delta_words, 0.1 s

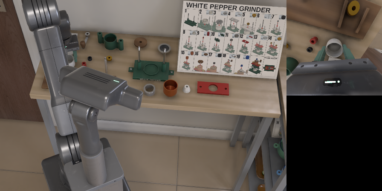R -311 1342 1179, 0 100 0, -97 0 -26, 55. Base. Camera 1372, 1 80 59, 100 -1 0

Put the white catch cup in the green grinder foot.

R up 3 close 10
